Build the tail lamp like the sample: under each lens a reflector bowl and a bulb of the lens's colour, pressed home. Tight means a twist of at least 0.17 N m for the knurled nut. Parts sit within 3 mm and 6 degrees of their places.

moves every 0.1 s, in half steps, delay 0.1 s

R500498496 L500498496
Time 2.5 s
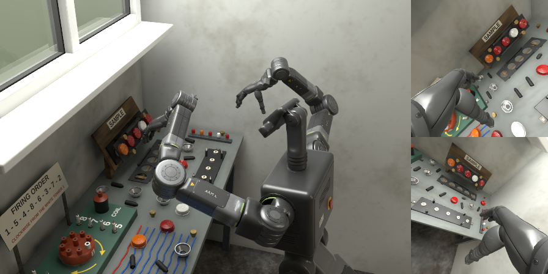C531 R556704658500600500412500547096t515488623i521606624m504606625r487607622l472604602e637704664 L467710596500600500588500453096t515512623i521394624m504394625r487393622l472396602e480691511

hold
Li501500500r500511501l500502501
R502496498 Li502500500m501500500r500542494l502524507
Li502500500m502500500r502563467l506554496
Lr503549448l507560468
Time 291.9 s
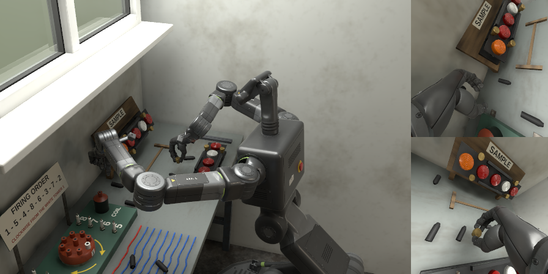C531 R482757638498600500424498564016t516530624i523561626m506560625r490543556l478542551e531702695 L410745599500600500553500415035t514478624i524428626m506428625r490460566l478461559e465704513

R571502452498512496500e484434445
R545508471e489462464
R522516489500504498500
R508514498
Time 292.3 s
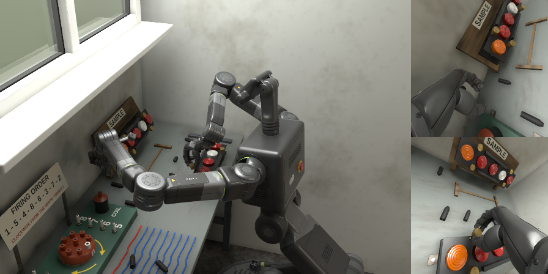C531 R496757628499600500429499570016t516530624i523561626m506560625r490543556l478542551e528689685 L410745599500600500553500415035t514478624i524428626m506428625r490460566l478461559e465704514

Rt500514497
R502498500
hold
hold
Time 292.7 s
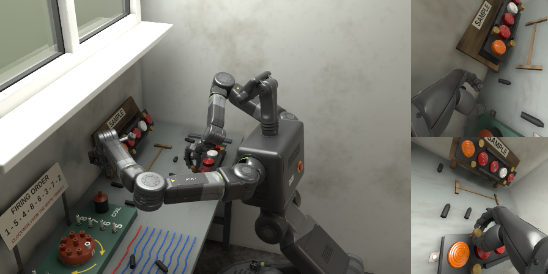C531 R496759628500600500430500571016t515530624i523561626m506560625r490543556l478542551e527690684 L410745599500600500553500415035t514478624i524428626m506428625r490460566l478461559e465705514

R502502500
R502506502
R502508502
R504510500
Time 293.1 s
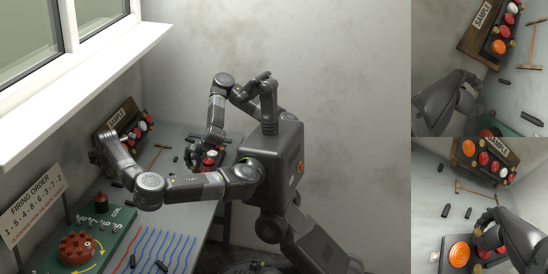C531 R496760628500600500430500571016t515530625i523561626m506560625r490543556l478542551e527690684 L410745599500600500553500415035t514478624i524428626m506428625r490460566l478461559e465705514

R504510500
R502510500
R502510502
R502510502500502500500
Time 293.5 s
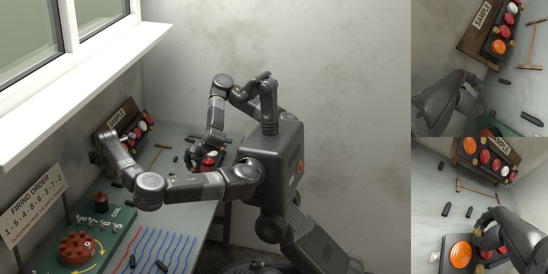C531 R496762628500600500430500571016t515530625i523561626m506560625r490543556l478542551e527692684 L410745599500600500553500415035t514478624i524428626m506428625r490460566l478461559e465705514

R502506500500534500500e485496476
R502502500500576500500e474474437
R500498500500602500500t502515495m500495498e472472427
R500498500500606502500e469524451
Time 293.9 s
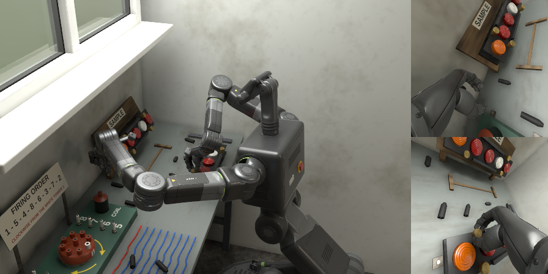C531 R496764628500600500449501586016t514529625i523560625m506560625r490543556l478542551e524690678 L410744599500600500553500415035t514478624i524428626m506428625r490460566l478461559e465705514

R502498502500576502500e477544479
R502498502500534500500
hold
R502498500t505515496m500493498
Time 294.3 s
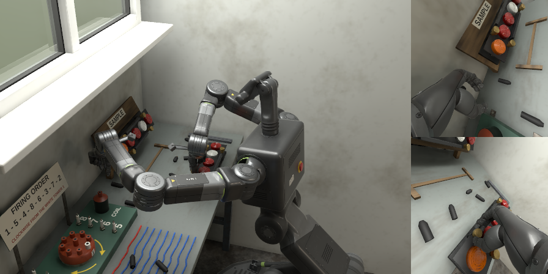C531 R496764628500600500498500600016t513529624i523560625m506561625r490543556l478542551e520694673 L410745599500600500553500415035t514478624i524428626m506428625r490460566l478461559e465705514

hold
R502498494502500500500t503509498i500497499m500496499
R503494480506498500500t500502500i500499500m500499500
R513492472508496500500t499499500i499500500m500501500
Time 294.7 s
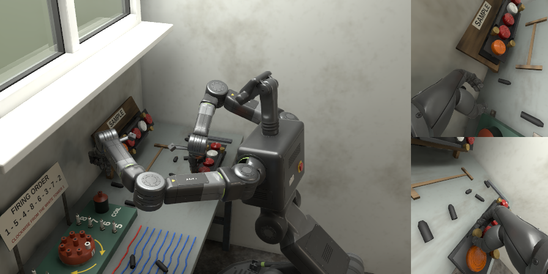C531 R496764628500600501498499600016t514530624i523560625m506561626r490543556l478542551e520694672 L410744599500600500553500415035t514478624i524428626m506428625r490460566l478461559e465705514

R535494477504494500500t499497500i499499499m500499499
R546498497500494500500t499495500i499496498m500497498
R535498529498494500500t500496500i498493498m500499498
R499498546498494500500t500497500i498492498m500503500e523476539
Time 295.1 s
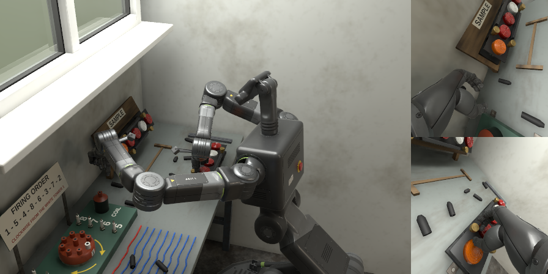C531 R501764625500600505496495600024t513528624i525572627m506564626r490543556l478542551e519693669 L410745599500600500553500415035t514478624i524428626m506428625r490460566l478461559e465705513

R443498534t500499500i499500499m500503500r500499501l500499501e510490514
R418498500500496500500t501500500i500502500r500497503l500500503e486526486
R445498460500496500500t507503500i501503500m500501500r500498506l501498505e473542463
R499500450502494500500t510509500e477532463
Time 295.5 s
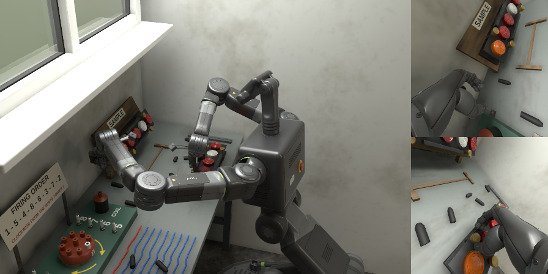C531 R494763630500600504492496600033t507518624i523565625m506567625r490541557l478542552e520693672 L410744599500600500553500415035t514478624i524428626m506428625r490460566l478461559e465704514

R563498470500494502500t503503500l500500502e494508492
R588498507500494502500t500501500r500501503l500500502
R565500542r500500502e523478543
R509498548500496500500i498493499m500496499r500500502e525464535
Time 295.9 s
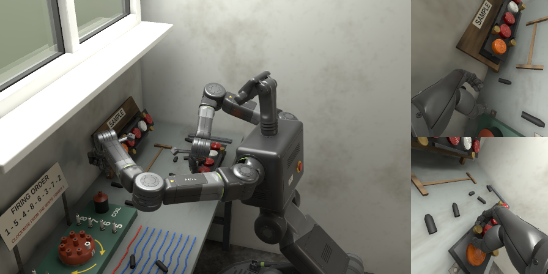C531 R499763625499600505488495599030t515527624i525573626m506570626r490540562l478541556e518696670 L410745599500600500553500415035t514478624i524428626m506428625r490460566l478461559e465705514

R443498526500496500500m500499500r500500502l500499501
R418500490500494498500i500499500l501499502e486522486
R443498456i500501500e475534465
R501500454500496500500t511508500e479526463
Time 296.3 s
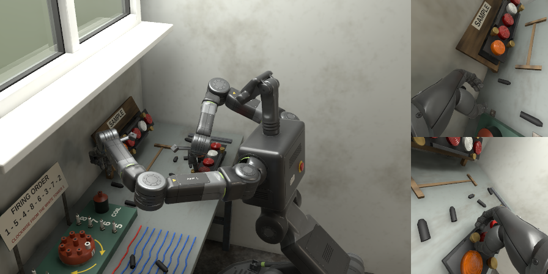C531 R494763630499600504484496599032t506519624i523567625m506567625r490540565l478539558e520693673 L411744599500600500553500415035t514478624i524428626m506428625r490460566l478461559e465704514

R567498476500494502500t503502500
R588496515e511490522
R561498544498496500500t499500500e527464541
R505500548498496500500i499493499e529446525
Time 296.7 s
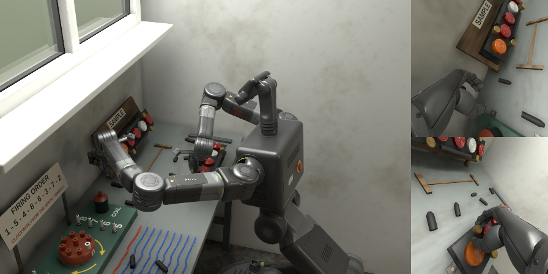C531 R499763626499600505481495598030t516527624i525573626m506570626r490540565l479539559e519695671 L410745599500600500553500415035t514478624i524428626m506428625r490460566l478461559e465705514

R439498522500496500500i500498500e510460492
R418500486500496498500r500500501e485512474
R449498452500496500500e471546469
R503500454500496500500t510508500e477540473
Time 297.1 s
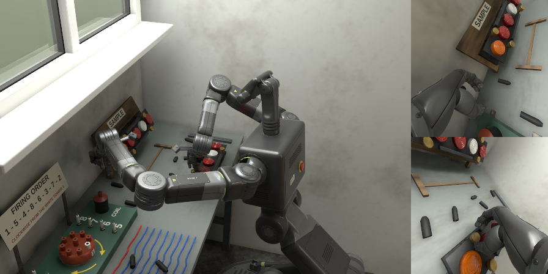C531 R494763629499600504478496597033t507519625i524567625m506567626r490540566l479539559e521689672 L411744599500600500553500415035t514478624i524428626m506428625r490460566l478461559e465705514

R567498480500494502500t502502500e496512500
R587496519500494502500e513490524
R561498548500494500500m499492498e527468539
R501500548e529446523
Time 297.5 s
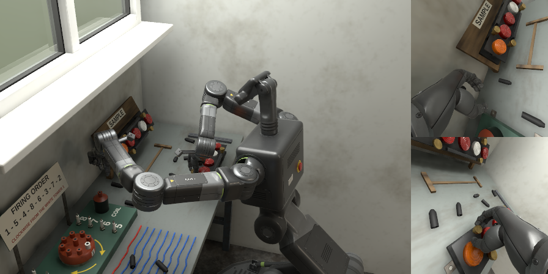C531 R499764626498600504474495597030t516527625i525573626m506570626r490540566l479539559e520693672 L410745599500600500553500415035t514478624i524428626m506428625r490460566l478461559e465704514

R435498518500496500500m500500499e508472496
R421498480500496500500e481528477
R452500449500496500500m500501500e467558471
R507502452500496500500t509509499e475546475
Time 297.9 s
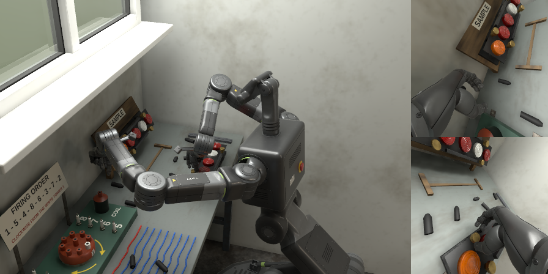C531 R493763629499600504471495596033t508519625i524567625m506567625r490540566l479539559e522689673 L410744599500600500553500415035t514478624i524428626m506428625r490460566l478461559e465704514

R569500484t502502499e496516504
R585494527500494502500e517488533
R556498554t499499500m498491498e531462543
R499500548498496500500e531444521
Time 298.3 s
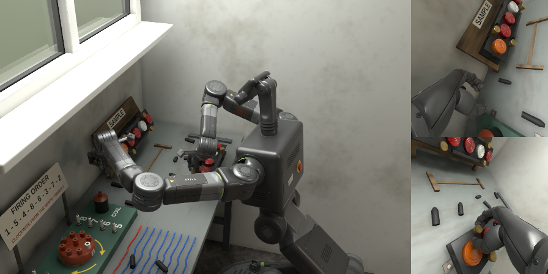C531 R500764626498600505468495595030t516527624i525573626m507571626r490540566l479539559e520693673 L409745599500600500553500415035t514478624i524428626m506428625r490460566l478461559e465704514

R436498514500496500500m500499500e510460492
R421498474500494498500e483514469
R456498445500496500500e467548465
R511502454500496500500t509509500e473558479
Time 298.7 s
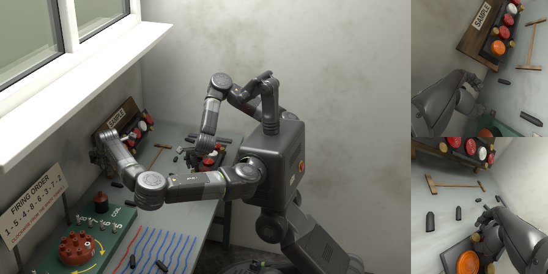C531 R493763629499600504464496593033t508519624i524567625m506567625r490540566l479539559e522688673 L410744599500600500553500415035t514478624i524428626m506428625r490460566l478461559e465704514

R570498490500496502500t502503500e498516510
R583498530500494502500t500501500e521466527
R554498556e537438533
R512500554500496498500t499499500i498494499e533458535
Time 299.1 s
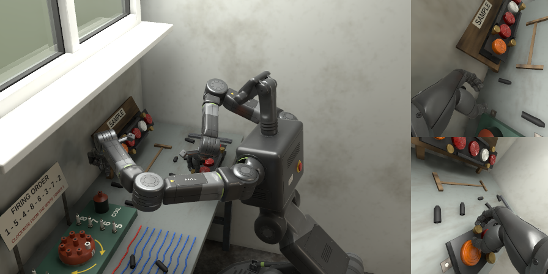C531 R500764626498600504461495592029t516527624i525573626m507570626r490540566l479539559e521691673 L409745599500600500553500415035t514478624i524428626m506428625r490460566l478461559e465705514

R491498534500498500500e519482525
hold
hold
Ri501502500m500501500
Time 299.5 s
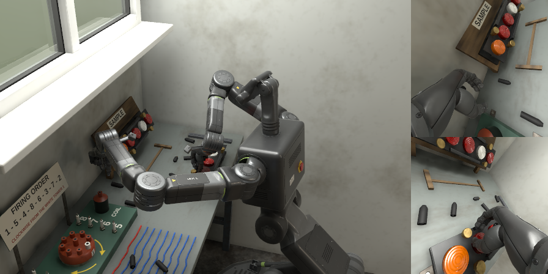C531 R501764633498600504459495591025t515526624i523566625m506566625r490540566l479539559e526685678 L410745599500600500553500415035t514478624i524428626m506428625r490460566l478461559e465705514

R500498500
R468498487
R431498468500498500500
R444498448500494500500e469526459
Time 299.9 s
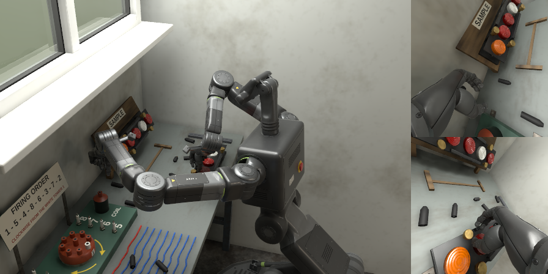C531 R498764633498600504459495591026t513526624i524568625m506567625r490540566l479539559e525685677 L410745599500600500553500415035t514478624i524428626m506428625r490460566l478461559e465705514

R482498437t514505501e467546463
R543500471500496502500t508506500i500499500e484540498
R584498516498496502500t502502500e513484522
R570500554498494500500t499500500e537450541
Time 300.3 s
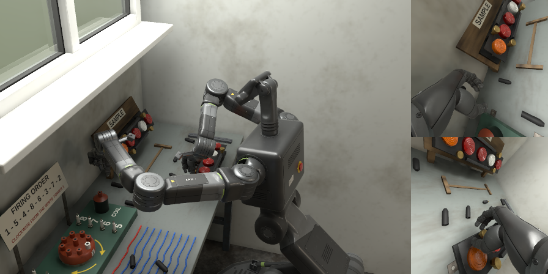C531 R494764623498600504456495590028t516526624i524568625m507570626r490540566l479539559e520692671 L409745598500600500553500415035t514478624i524428626m506428625r490460566l478461559e465705514

R524500561500494498500i499498500m499491498e537456541
R461498527500496500500i498495500m500498500
R421498482500496500500i499499500
R442502448500496500500e467530457
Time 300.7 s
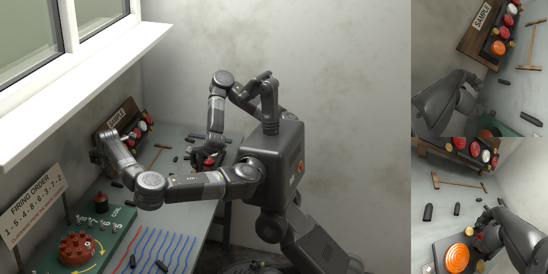C531 R499764632497600504453495588025t515526624i524567625m506567625r490540566l479539559e526685677 L411744599500600500553500415035t514478624i524428626m506428625r490460566l478461559e465704514

R488500442500496502500t511506500m500501500e467548465
R549500475500496500500e488526496
R583494522500494502500t501501500e521468519
R564498558e537452541
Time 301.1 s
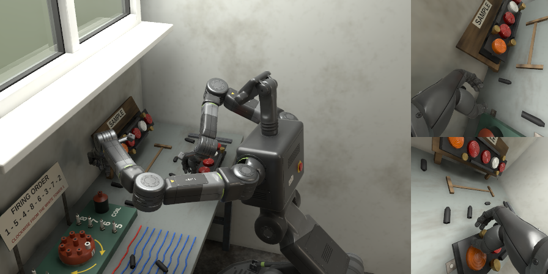C531 R494764623498600504450496587028t516526624i523567625m507570626r490540566l479539559e520691672 L409745598500600500553500415035t514478624i524428626m506428625r490460566l478461559e465704514

R520500563500496498500t498499501m499491498
R459500525500496498500t499500500m500498499
R421498478500494500500i500499500
R446500444m500502501
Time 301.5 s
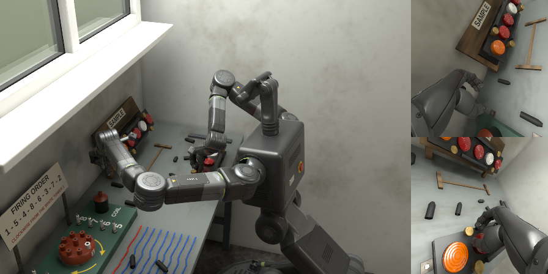C531 R499764632497600503447496585025t515526625i523566625m506566625r490540566l479539559e526686679 L411744599500600500553500415035t514478624i524428626m506428625r490460566l478461559e465705514

R492498438500496502500t511506500e469530457
R551500477500496500500t505506500e490518494
R583498528500494502500t501502500e519494531
R562498562500496500500t499499500m499497499
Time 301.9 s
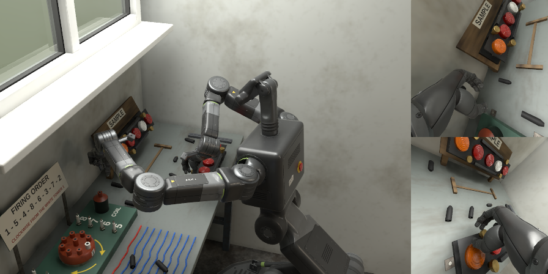C531 R494764622497600504444495583026t516528624i523567625m507570626r490540566l479539559e521689672 L409745598500600500553500415035t514478624i524428626m506428625r490460566l478461559e465705514

R514502564500496498500t498498500m499491497
R455500523500496500500i499495499m500498499
R423500472500496500500i500499500
R450500438500494500500m500502501
